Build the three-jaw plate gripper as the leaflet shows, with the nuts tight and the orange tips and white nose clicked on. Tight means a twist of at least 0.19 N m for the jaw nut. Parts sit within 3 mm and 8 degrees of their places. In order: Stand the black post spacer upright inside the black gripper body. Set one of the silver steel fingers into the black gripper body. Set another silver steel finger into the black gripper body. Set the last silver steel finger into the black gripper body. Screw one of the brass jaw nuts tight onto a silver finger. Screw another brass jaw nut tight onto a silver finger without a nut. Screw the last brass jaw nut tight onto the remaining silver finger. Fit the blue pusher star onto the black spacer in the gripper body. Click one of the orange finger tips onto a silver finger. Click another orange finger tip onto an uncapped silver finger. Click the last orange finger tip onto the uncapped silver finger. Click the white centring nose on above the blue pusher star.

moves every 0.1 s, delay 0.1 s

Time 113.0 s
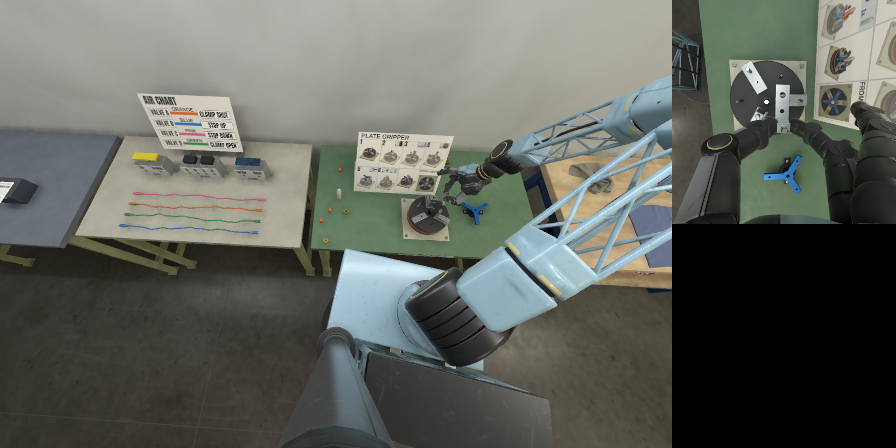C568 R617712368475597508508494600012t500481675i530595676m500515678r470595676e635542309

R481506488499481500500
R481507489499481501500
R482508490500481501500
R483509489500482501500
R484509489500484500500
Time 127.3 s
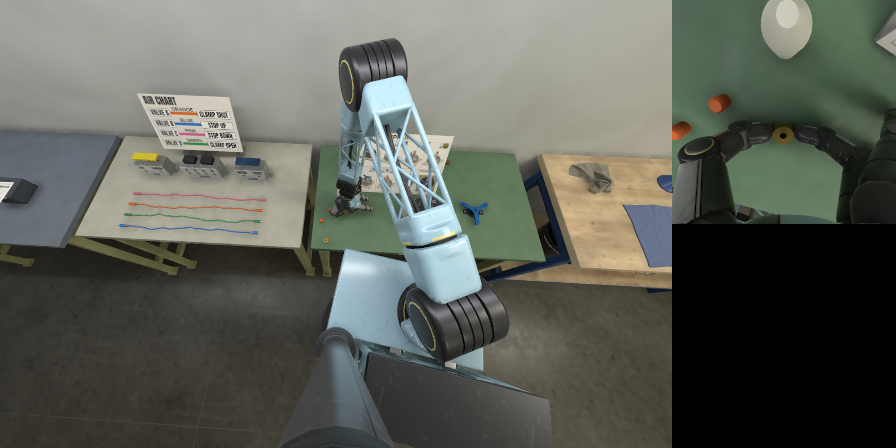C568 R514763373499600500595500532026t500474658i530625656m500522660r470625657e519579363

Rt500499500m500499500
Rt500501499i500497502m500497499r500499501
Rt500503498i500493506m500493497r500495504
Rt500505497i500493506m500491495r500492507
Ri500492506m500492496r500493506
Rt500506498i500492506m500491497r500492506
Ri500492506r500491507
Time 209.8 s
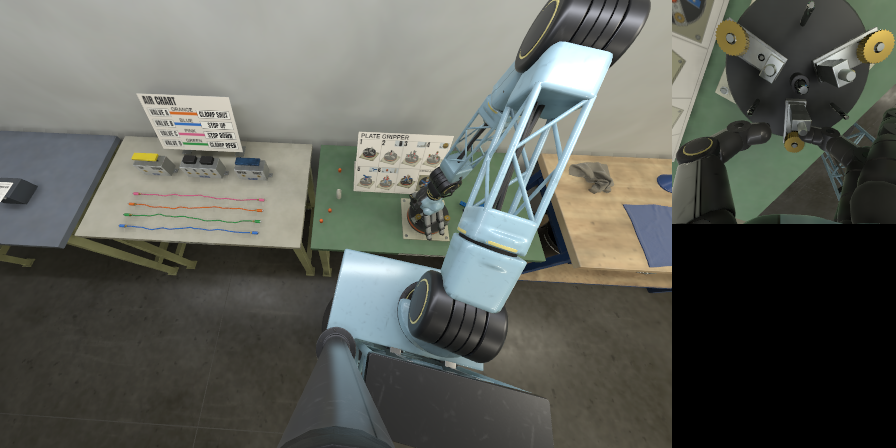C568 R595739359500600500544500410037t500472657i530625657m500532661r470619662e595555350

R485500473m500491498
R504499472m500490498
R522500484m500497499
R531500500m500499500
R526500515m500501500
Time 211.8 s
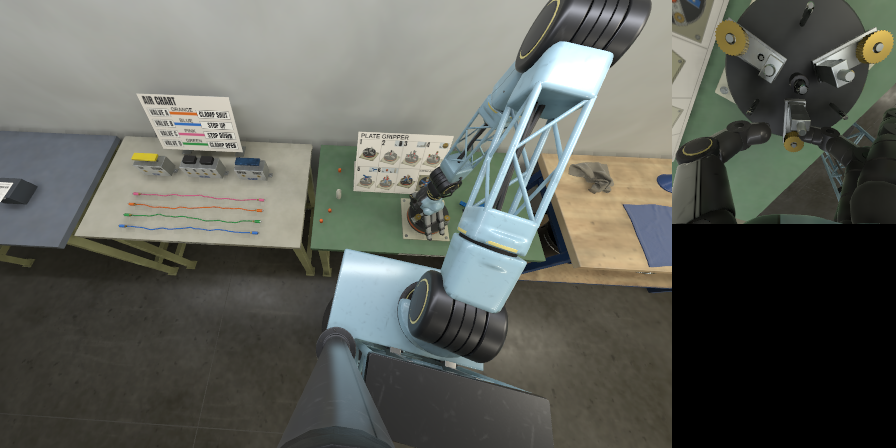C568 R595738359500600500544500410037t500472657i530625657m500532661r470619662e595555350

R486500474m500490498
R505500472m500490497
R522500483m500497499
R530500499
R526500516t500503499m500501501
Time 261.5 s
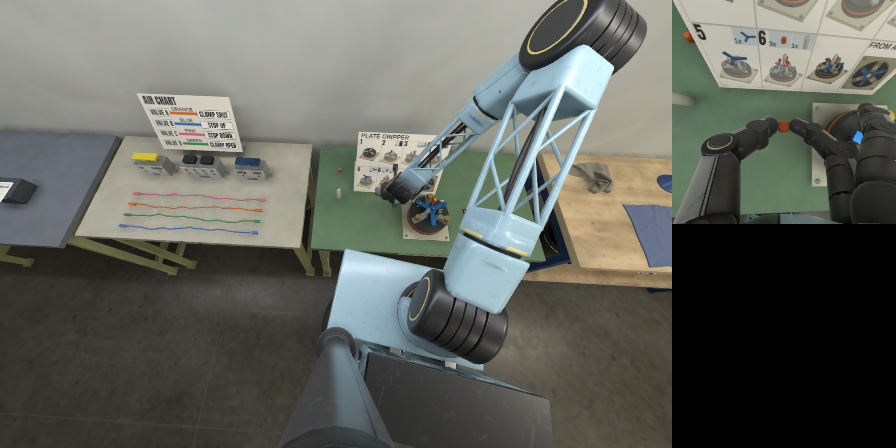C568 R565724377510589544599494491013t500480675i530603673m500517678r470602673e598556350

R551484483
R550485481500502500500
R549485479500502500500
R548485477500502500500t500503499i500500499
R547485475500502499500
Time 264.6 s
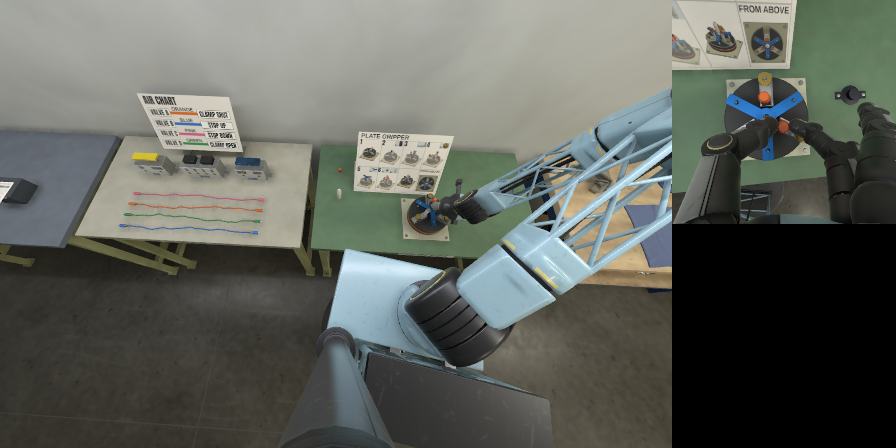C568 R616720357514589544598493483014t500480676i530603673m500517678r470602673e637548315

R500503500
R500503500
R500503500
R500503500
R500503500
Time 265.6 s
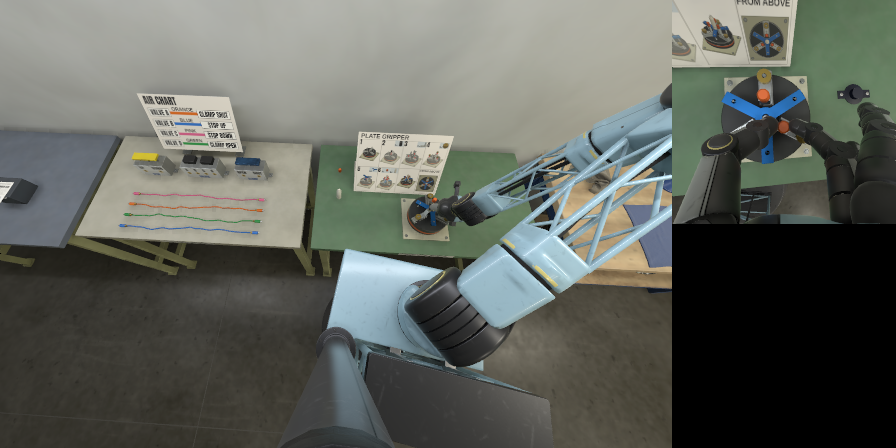C568 R616724357514589544598493483013t500480676i530603673m500517678r470602673e638552316

R500500500t500505499m500493498
Rt500505498i500498501m500492497r500497502
Ri500497501r500495503
Rr500494503
Ri500496502
Ri500495502r500497501
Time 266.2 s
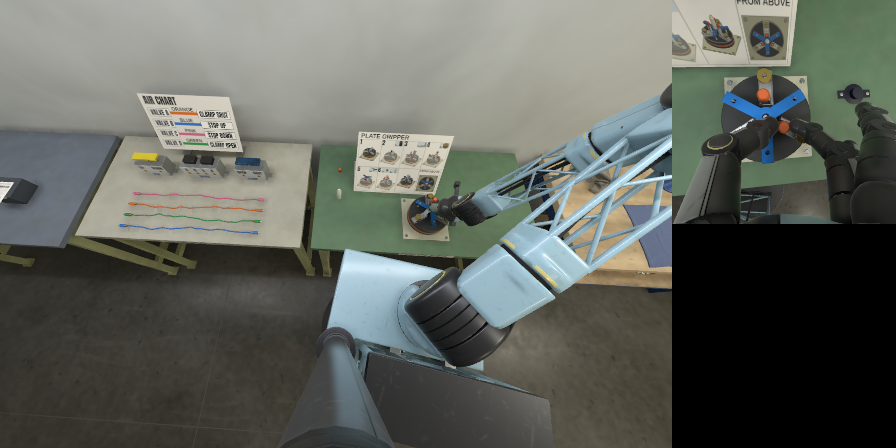C568 R616724357514589544598493483013t500481675i530600674m500517678r470598675e639552316

Rt500504499i500497501m500494498
Rt500501500i500501500m500498500r500501500
R500500500499500500500t500499500i500504498m500501500
hold
Rt500499500
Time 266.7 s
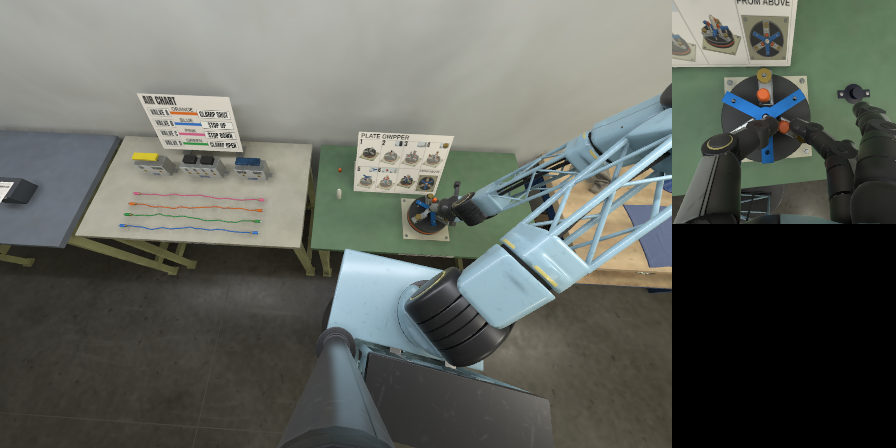C568 R616724357514589543598493483015t500480676i530598675m500518678r470597676e638552316

Rt500499500m500501500
R500500500t500496500m500503500
hold
Ri500504498r500505497
Ri500513492r500515491
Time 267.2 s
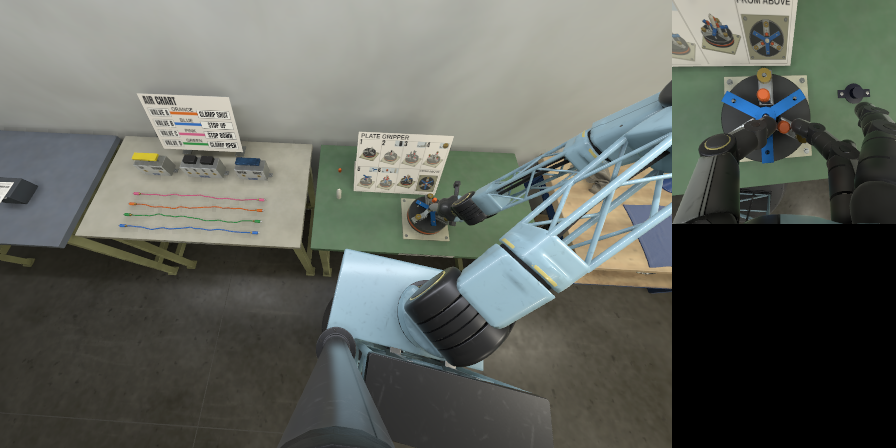C568 R616724357514589543598493483021t500477676i530600674m500521678r470597676e638552317

Ri500516490m500501500r500520487
R500498500i500515490
R500495500i500511492r500513491
R500494499i500509493r500509493
R499494499t500502500i500507494m500498500r500507494
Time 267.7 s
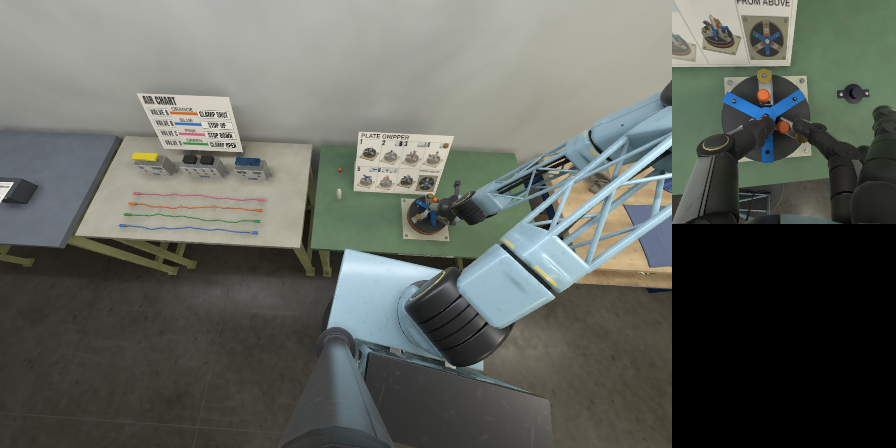C568 R616723357514589543598493483023t500476676i530618662m500522678r470618662e637551316

R500494500t500505500m500495500
R500493500
R500494500t500504500m500495500
Rt500504500m500495500
Rt500504500m500495500
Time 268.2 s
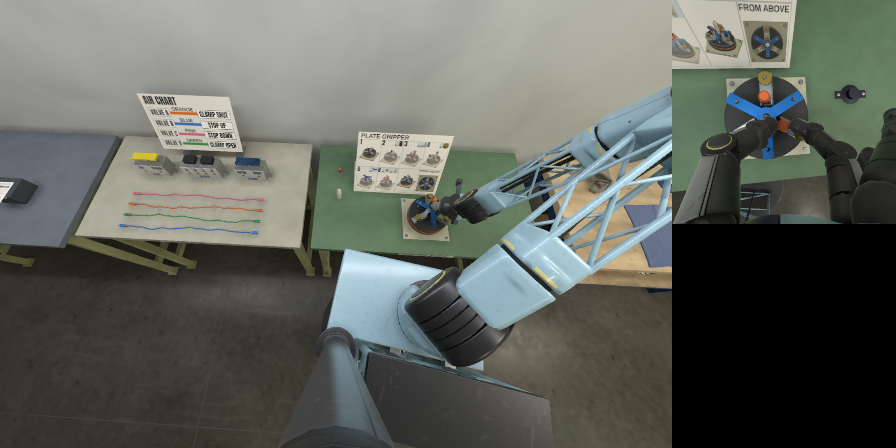C568 R616720357514589543598493483014t500480676i530625657m500517678r470621660e636547315

R500502500t500504500m500495500
R500504499t500504500m500495500
R500506499t500504500m500495500
R500506500t500504500m500495500
R499506500t500499500m500499500
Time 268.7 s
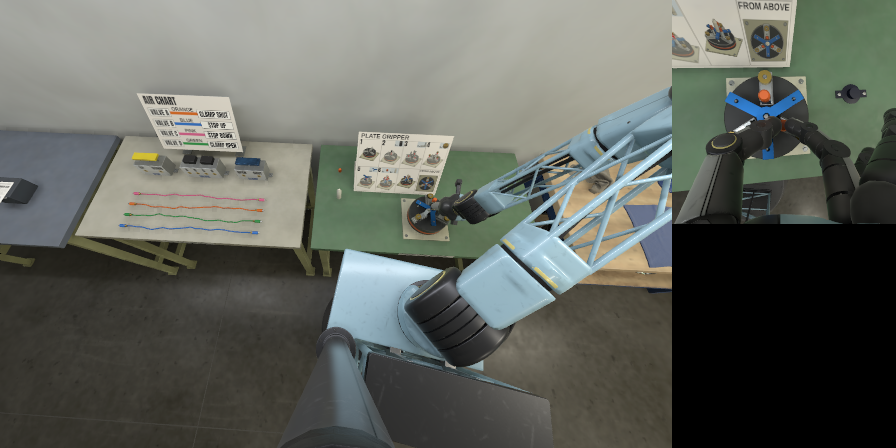C568 R616721356514589543598493483002t500485676i530625656m500510678r470621660e636549315

R499508500t500504498i500497503m500492496r500502498
R499510500i500496504r500501499
R499511500i500495505m500492497r500501499
R500500500500500500500i500494505r500501499
Ri500497502
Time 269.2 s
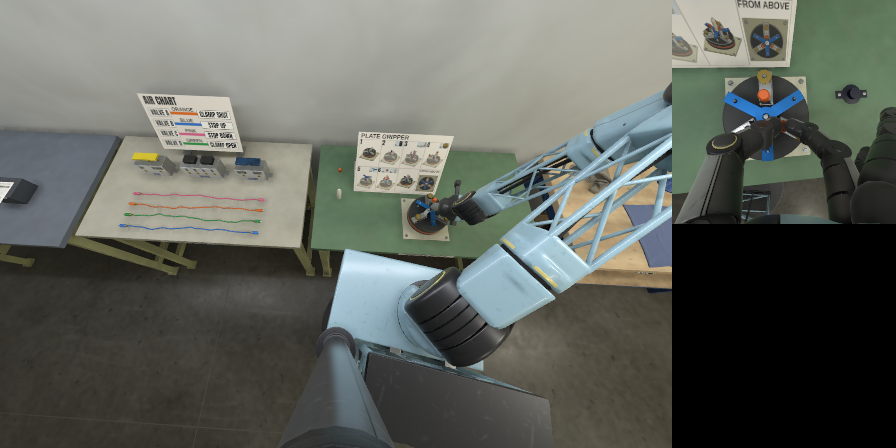C568 R616722357514589544598492483002t500486675i530622660m500511677r470619662e637550316

Ri500499500m500492498
Ri500498501m500492497r500502498
Rt500503499i500497502r500502498
Rt500504498i500496503m500490496r500502498
R499501500t500505499m500489496r500502498
R499494500t500506498i500497502m500488495
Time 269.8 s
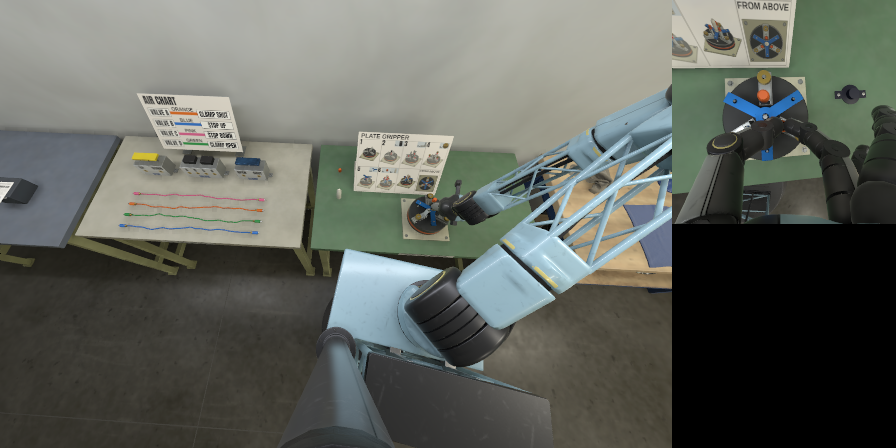C568 R616721357514589544598492483000t500487674i530615664m500509677r470615665e637549316

R499486500i500497502r500503497
R498484500500500501500t500501499i500501500m500494496r500503497
R499488500t500492501i500507495m500507500r500508493
Rt500486501i500511492m500516501r500508493
R501499501t500486502i500509492m500516502
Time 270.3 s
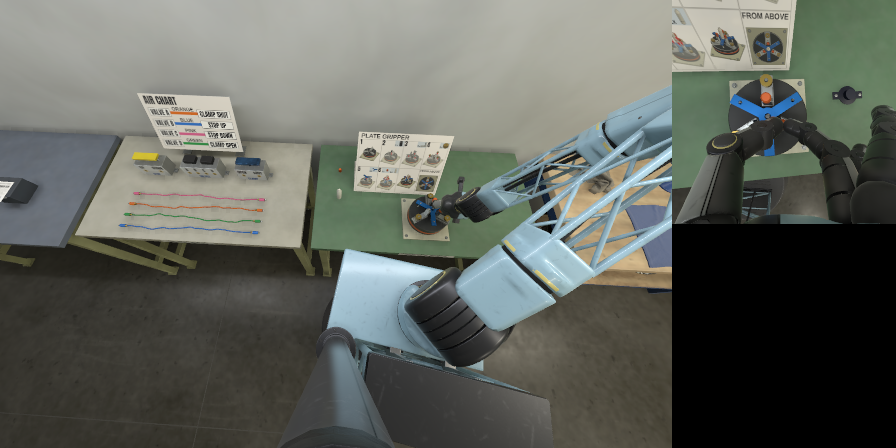C568 R616716356514589543598493483002t500485675i530617663m500510676r470613667e634544313

Rt500490501
Rr500506495
R500499500t500498500
R498491502499499500500
R494481504499498500500r500506495
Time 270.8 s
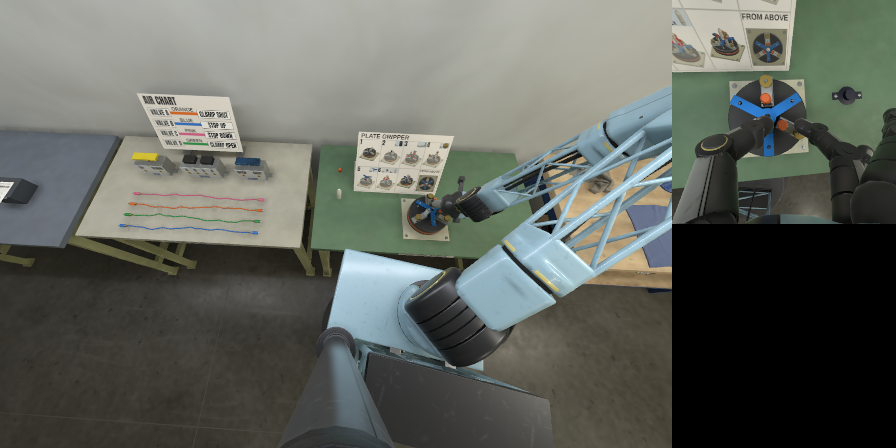C568 R616716356513589543598493483027t500473676i530624657m500524678r470615665e634543312

R482474512498493500500
R470474521496488500500
R461477529495485500500r500505496
R457480532494484500500r500505496
R457483531494484500500r500505496
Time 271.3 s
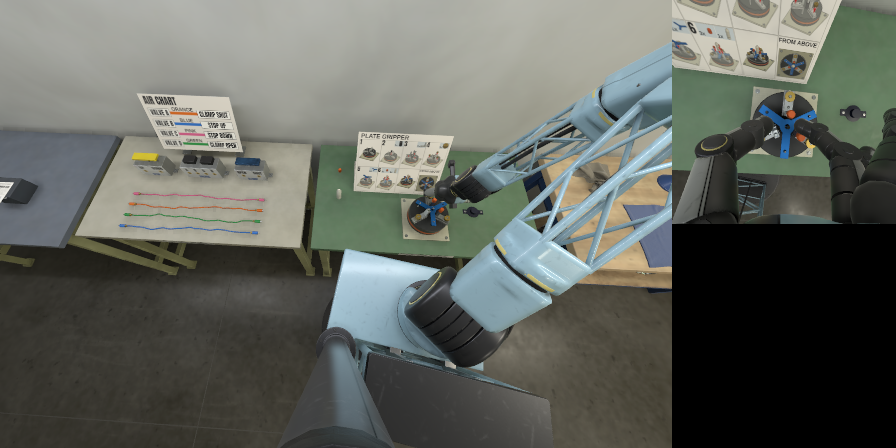C568 R603704366506591540600493501028t500474676i530625656m500524678r470619662e618530313

R459484529495484500500r500504496
R461486528495485499500r500503497
R463487527495486499500
R463488526495486499500
R464490525496486499500
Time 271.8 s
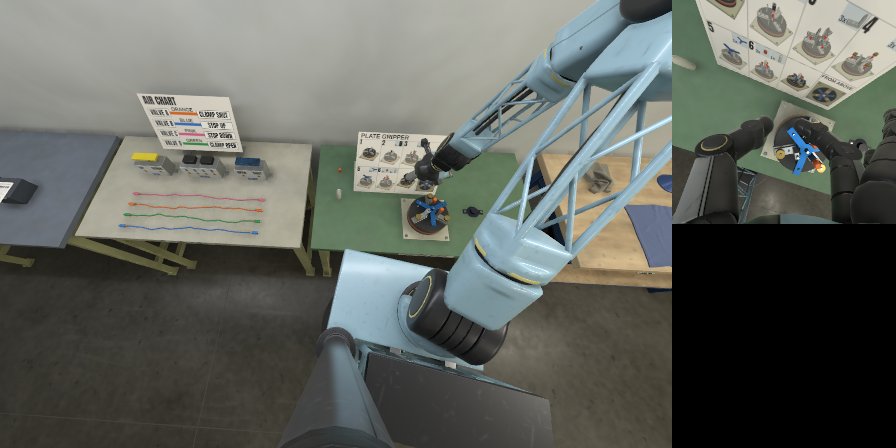C568 R582696381497595532596493528028t500474676i530625656m500524678r470624657e593522321

R465491525496487498500
R463491527496486498500
R458490530496485498500e459501511
R456491531495484497500e461504512
R455492532495483496500e461507514
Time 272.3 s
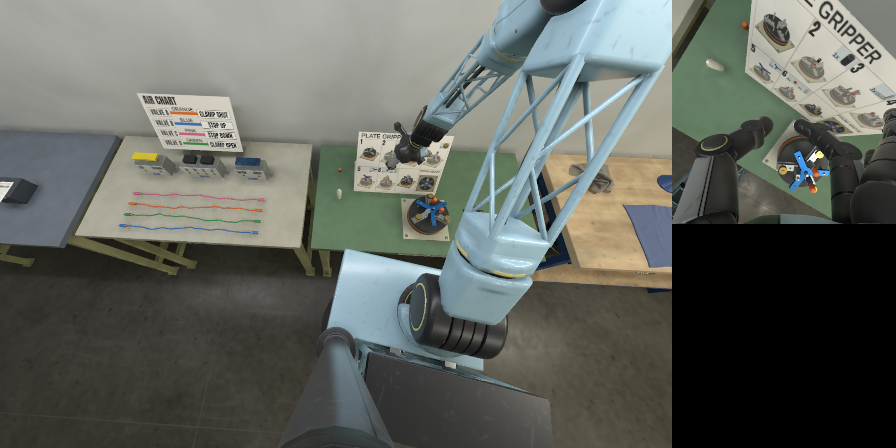C568 R563691395493597523585494552028t500474676i530625656m500524678r470625657e571521327

R454494533496482496500e462510515
R453495533496482496500
R453496533496483496500
R453497533496483496500
R453499533497482496500
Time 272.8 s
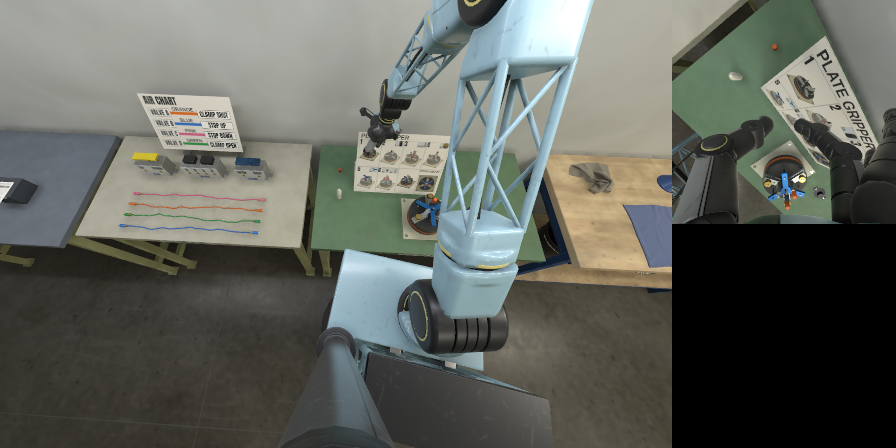C568 R539689412494599513564494576028t500474676i530625656m500524678r470625657e552526335

R453501533498482496500
R453502533498483495500
R453504533498483495500
R457514529498484495500
R465529524499487496500
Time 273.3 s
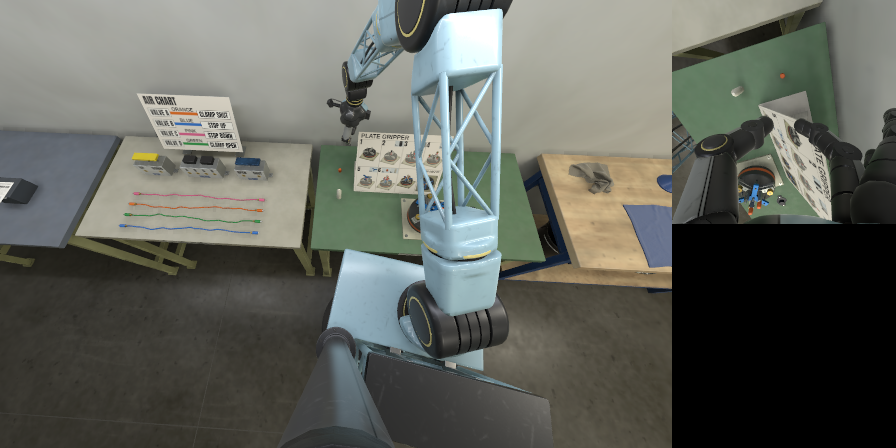C568 R515690430499600506536494593028t500474676i530625656m500524678r470625657e537538345

R477543515500492498500
R490552507
R499556501
R502557499501500500500
R502557500
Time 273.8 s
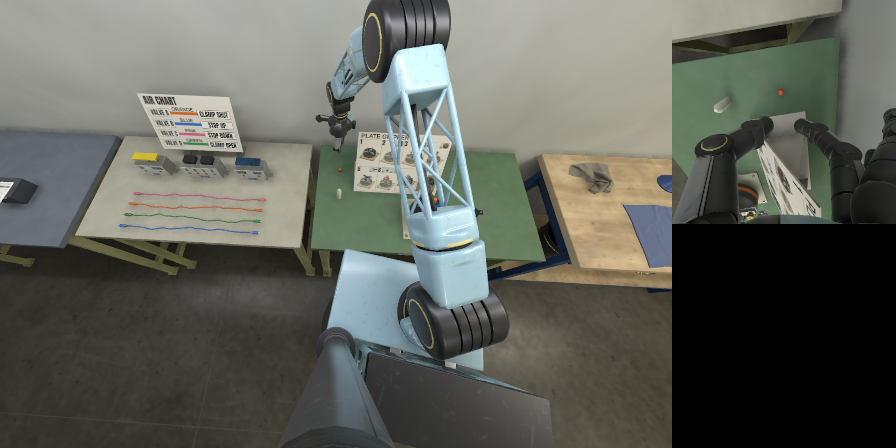C568 R507714435502600505527495596028t500474676i530625656m500524678r470625657e528558356

R501558499
R502555499
R502551499
R502543500
R501536499
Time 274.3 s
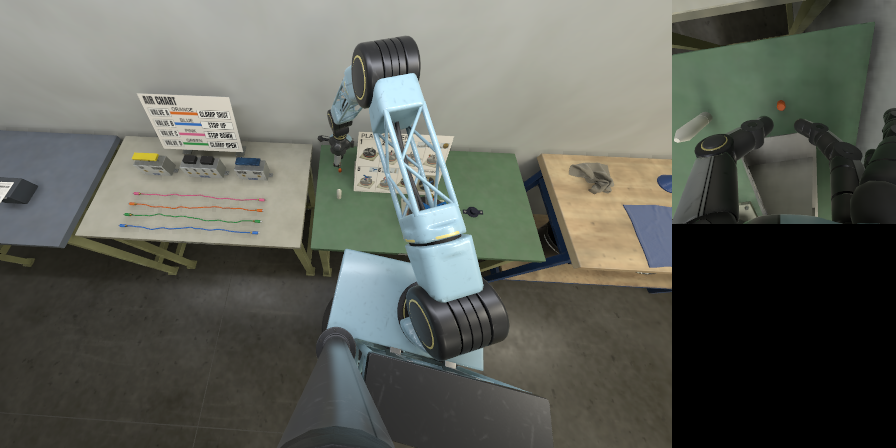C568 R507742435502600505526495596028t500474676i530625656m500524678r470625657e525579365

R501526499
R501518498
R500509500
hold
R500500500
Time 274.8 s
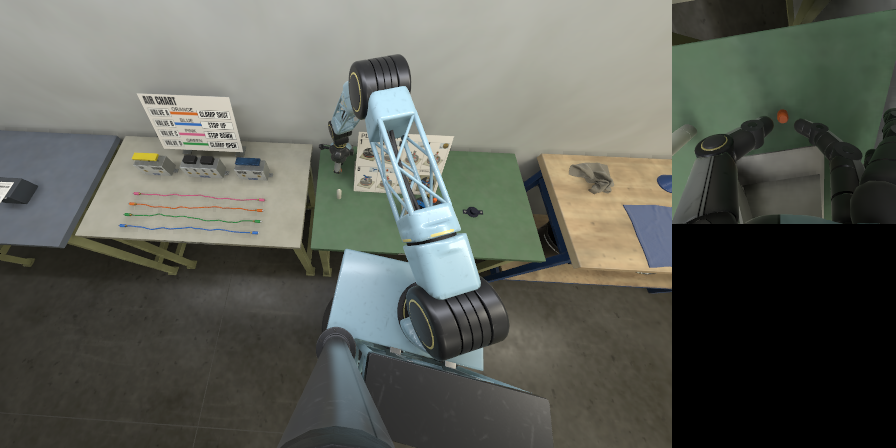C568 R508752435502600505526494596028t500474676i530625656m500524678r470625657e524589367

hold
hold
hold
R500501500500500501500
R499502500
R499504500
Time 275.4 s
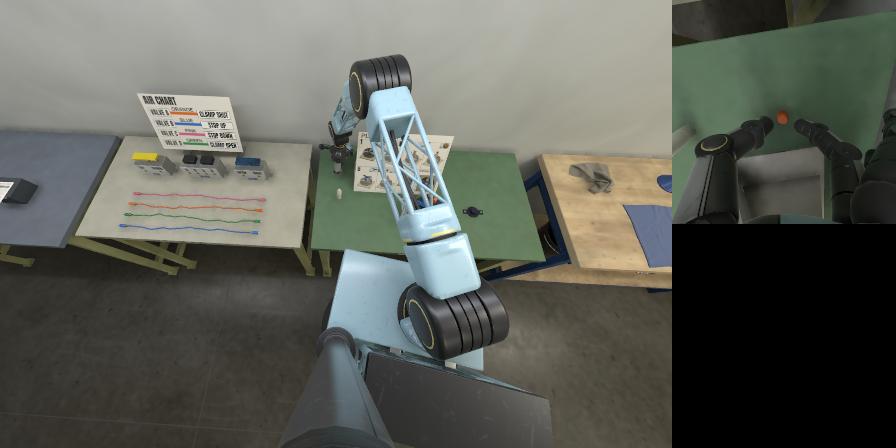C568 R508752435502600505527494596028t500474676i530625656m500524678r470625657e524589367

R499505500
R500506500
R501506500
R501506499
R501506499
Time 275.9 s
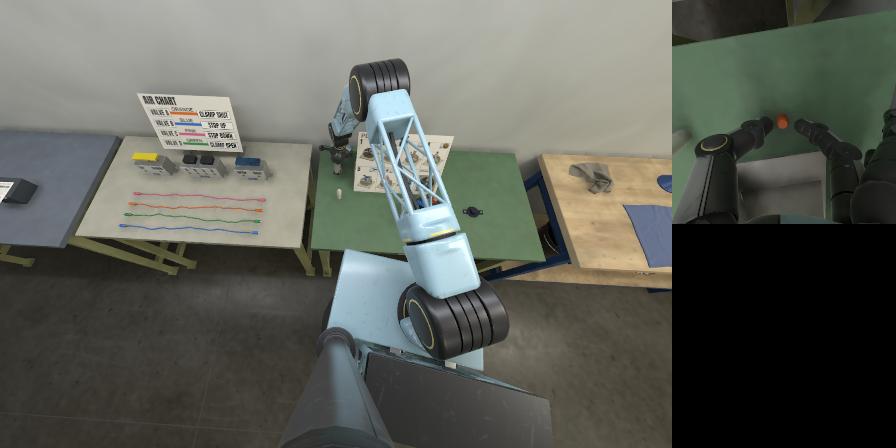C568 R507755435501600505526494596028t500474676i530625656m500524678r470625657e524592368

R501505499
R502504500
R502503500
R502503500
R502503500
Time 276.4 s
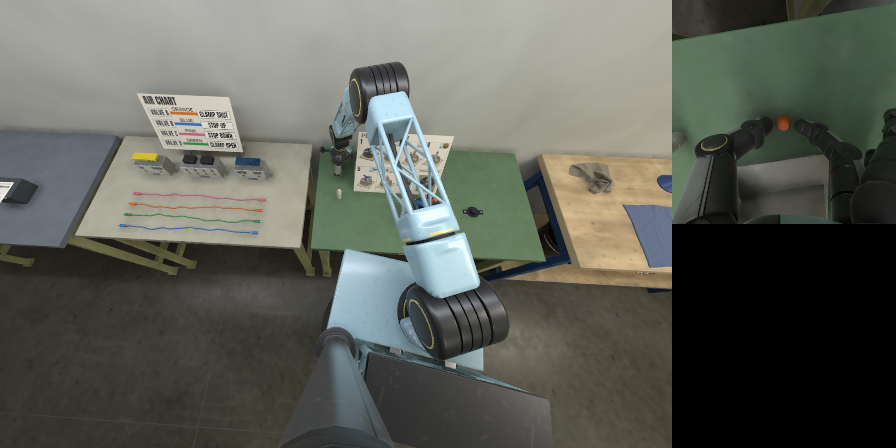C568 R508757435501600505526495596027t500474676i530625656m500524678r470625657e525594368

R500500500
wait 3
Rt500499500
hold
Rt500503500m500496500
Rt500504500m500495500
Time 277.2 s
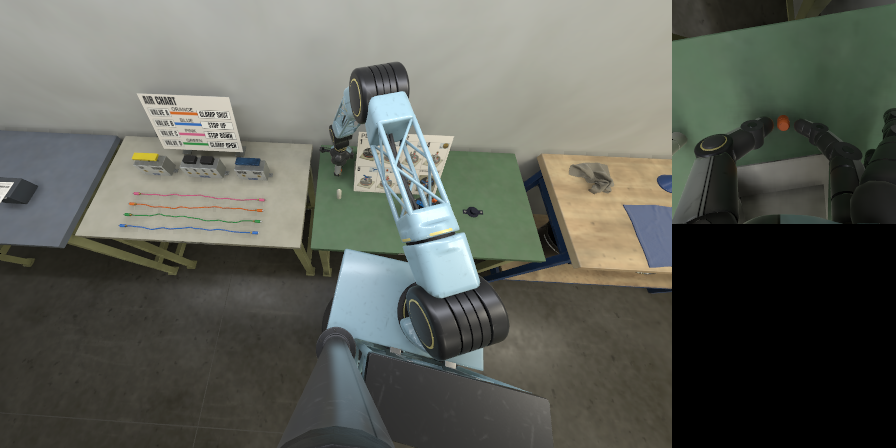C568 R508758435501600505527494596028t500473676i530625656m500524678r470625657e525594368

Rt500504500m500495500
Rt500504500m500494500
Rt500504500m500495500
Rt500504500m500494500
Rt500499500m500498499
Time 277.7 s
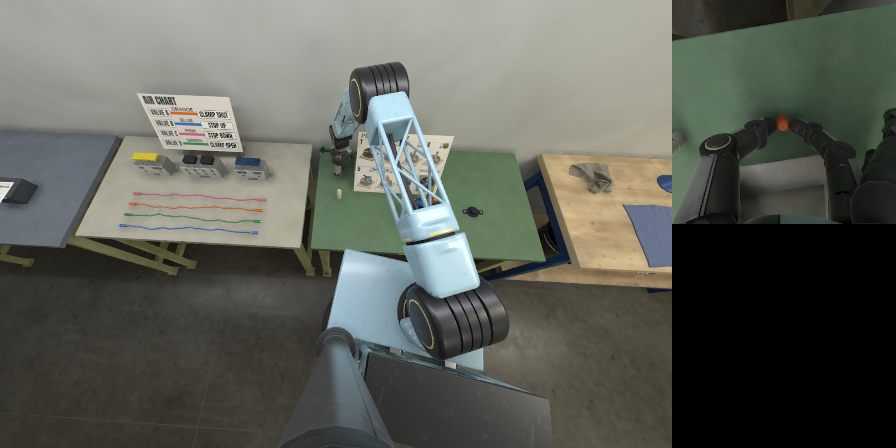C568 R508758435501600505527494596015t500479676i530625656m500517679r470625657e525594368

Rt500503499i500499502m500493497r500498502
Rt500507497i500496504m500488494r500493506
Rt500510496i500493506m500486494
Ri500493506r500492506
Rt500509497i500492506r500492506
Ri500492506r500492506
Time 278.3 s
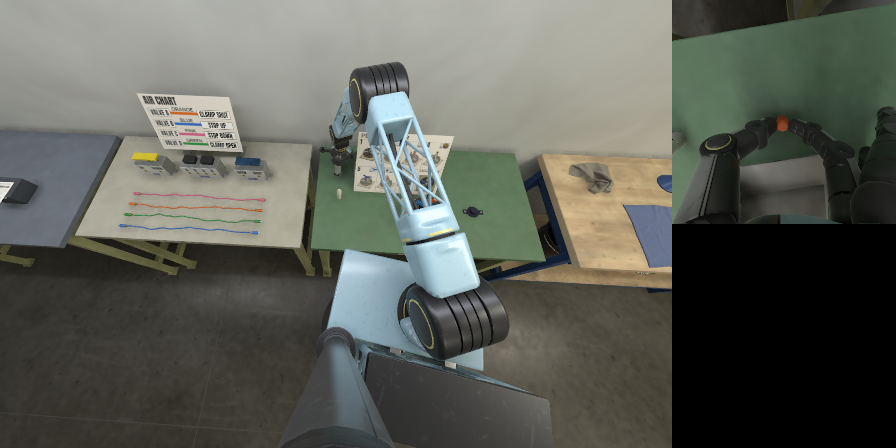C568 R508758435501600505527494596012t500479675i530619662m500515677r470618663e525594368

Ri500492506r500492505
Ri500492505r500492505
R501493500i500492505r500492505
R501483500i500492505r500492505
R500470500i500492505r500492504
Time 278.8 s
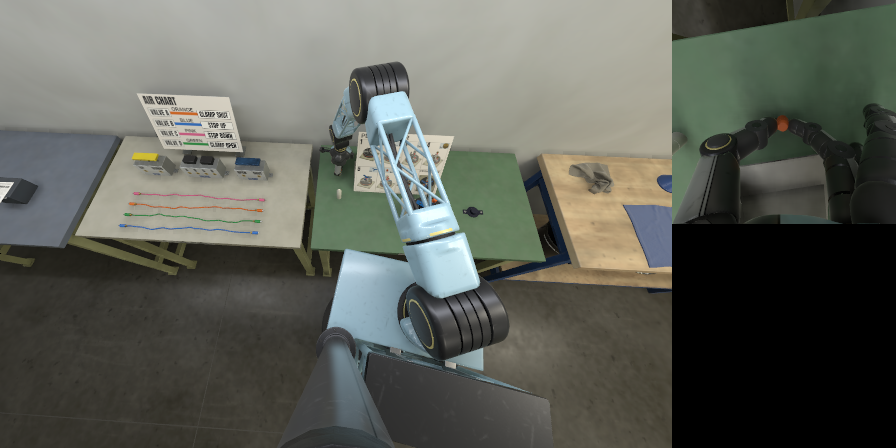C568 R508757435501600505526494596012t500479675i530607670m500515677r470606671e525593368

R500459499
R499450496
R499448489500500500500i500499500r500496501
R497453478
R495461465500499500500
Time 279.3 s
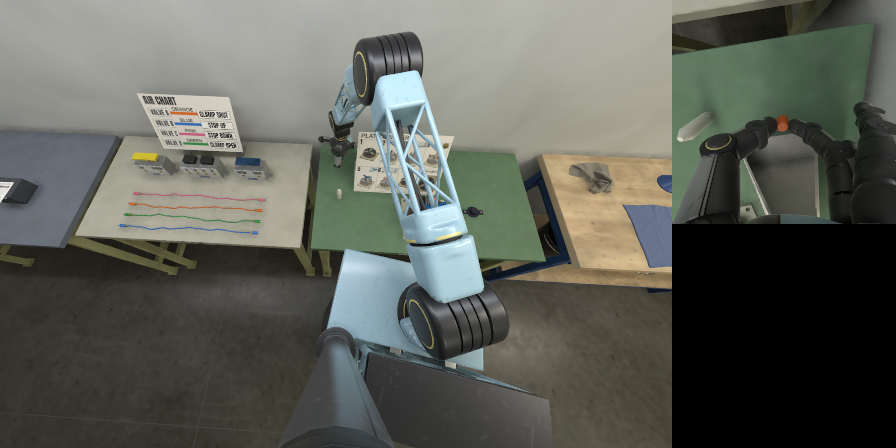C568 R508736433501600506527494596012t500479675i530599675m500515677r470597675e526574363

R494469456499498500500i500497501
R495473452
R497475451499498499500
R500476450i500498501
R503477450499498500500
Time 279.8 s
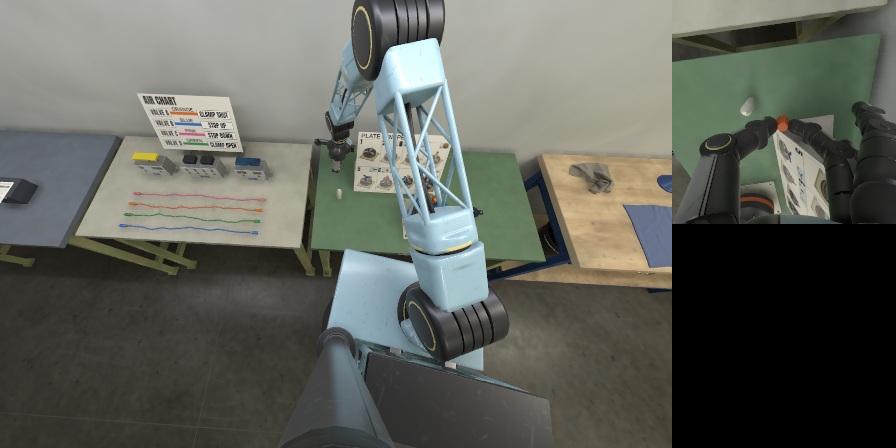C568 R505719412501600507524493597012t500479675i530596676m500515677r470594676e522552350

R508478450499498500500
R514479451499497500500
R518481452
R523483454499498499500
R530485456499497499500
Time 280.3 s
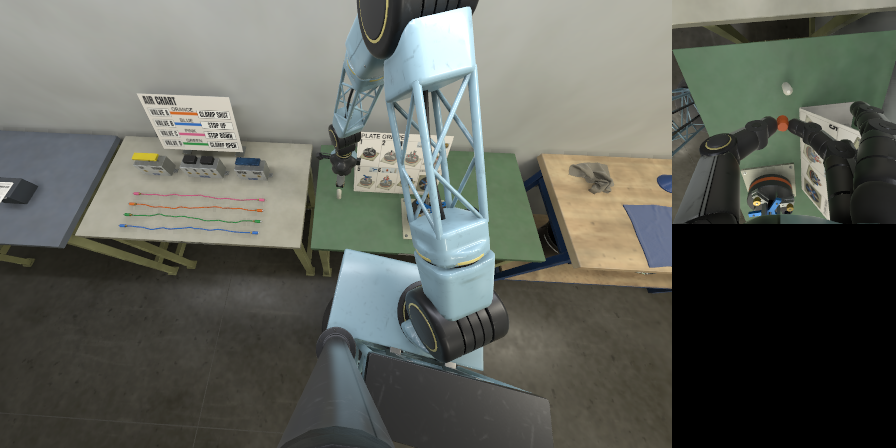C568 R510708386501600507520493598012t500479675i530595676m500515677r470594676e524534337

R536488460499497500500
R541491464499498500500
R546495470500498500500
R548498475500498500500
R551501479499498500500
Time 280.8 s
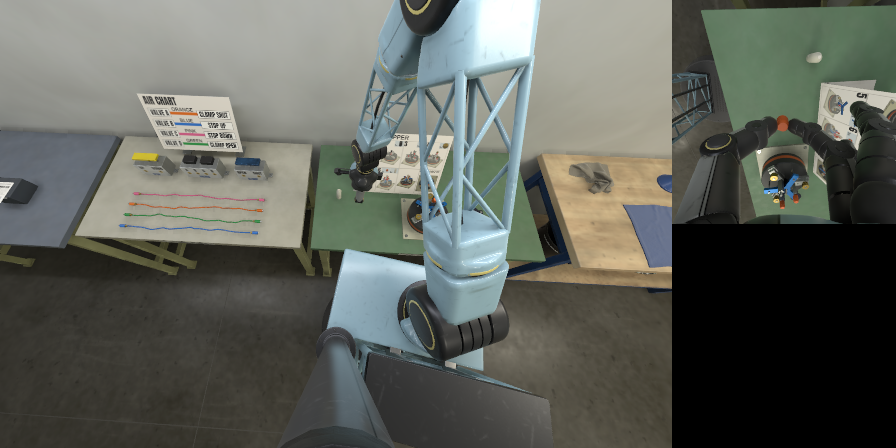C568 R528703366500600508516492598012t500479675i530595676m500515677r470594676e535523329

R553503483499498499500
R554505487500498499500
R554506491500498499500
R555508494
R556509495499499500500
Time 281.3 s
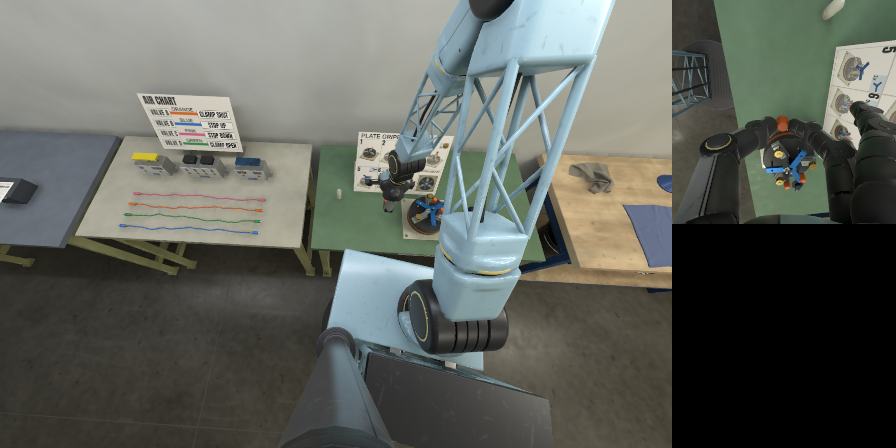C568 R555704358501600508512492599012t500479675i530595676m500515677r470594676e554522330

R555510497500498500500
R554511500
R553512501
R554513503500499500500
R552512504
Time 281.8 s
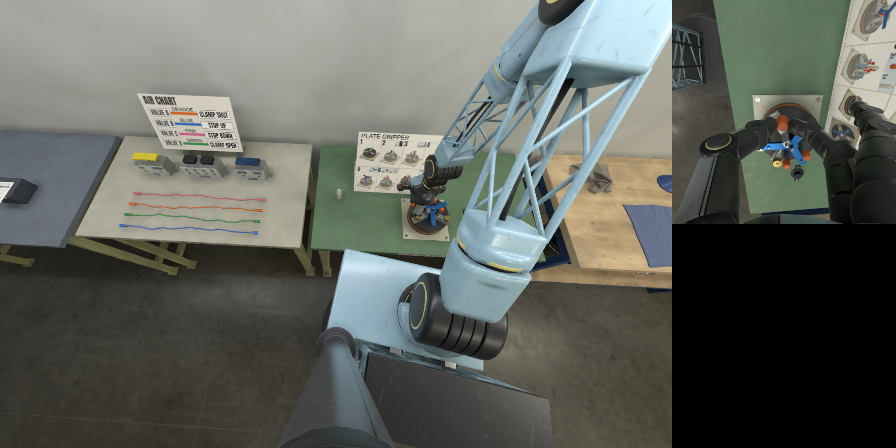C568 R583710356500600508510492599012t500479675i530595676m500515677r470594676e579527332

R547511504500499499500
R539510503501499499500
R531509503
R523508501
R513508501
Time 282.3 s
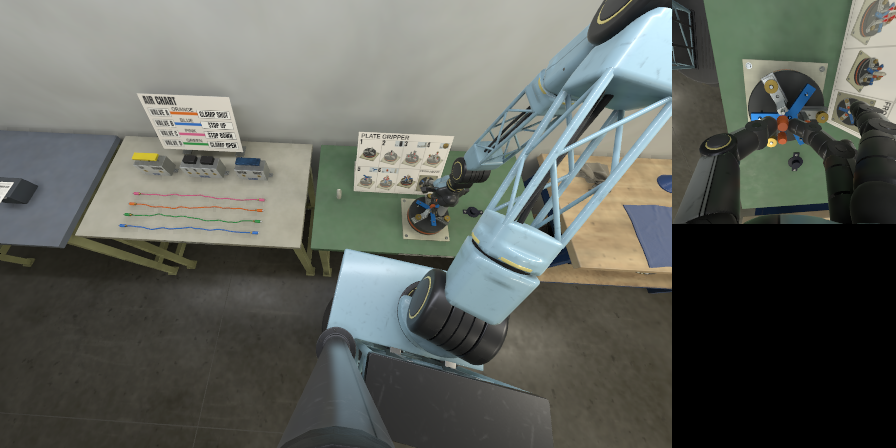C568 R605715357500600508508492599012t500479675i530595676m500515677r470594676e600533331

R504506500500499500500t500509497m500488496
hold
R500500500
hold
hold
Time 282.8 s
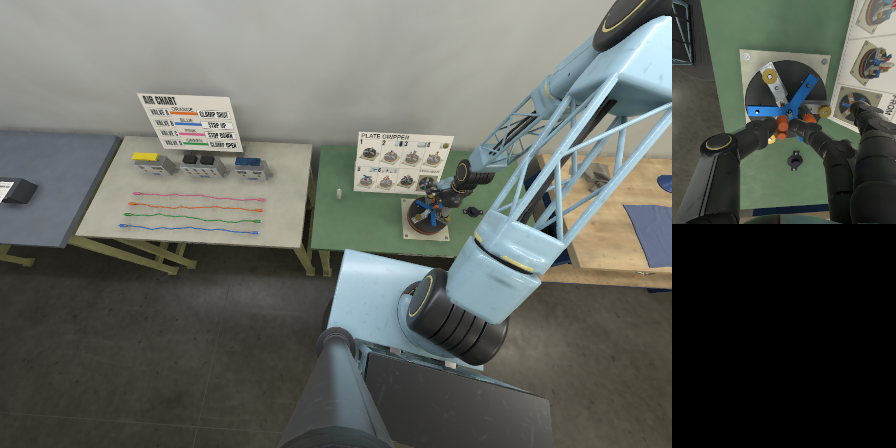C568 R608718358500600508507492599012t500480675i530595676m500516678r470594676e603536331

hold
R499501500
R497502500
R495502500
R494502500
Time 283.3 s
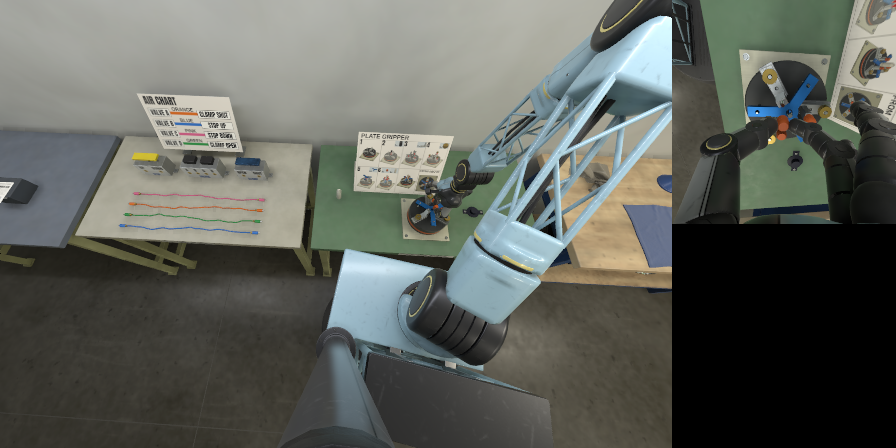C568 R608718358500600508507492599012t500480675i530595676m500516678r470594676e602536332

R494502500
R494502500
R494502500
R494502500
R495502500
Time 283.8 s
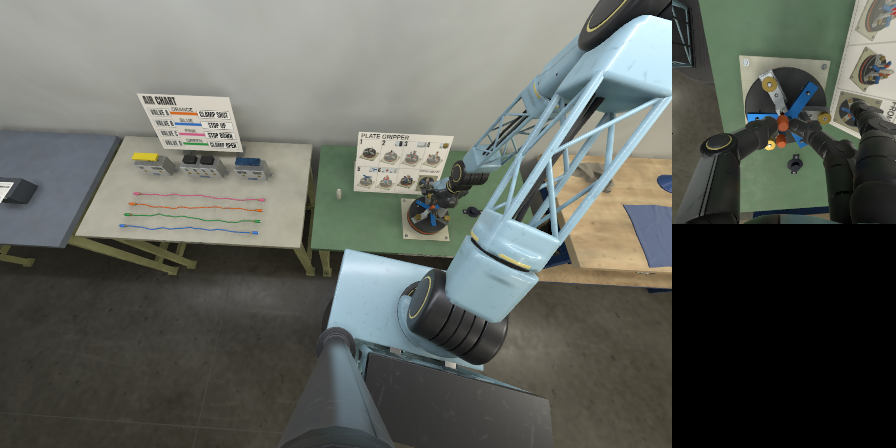C568 R605719358500600508507492599012t500480675i530595676m500516678r470594676e599537334

R497502500
R498503500
R499503500
R500503500
R500503500
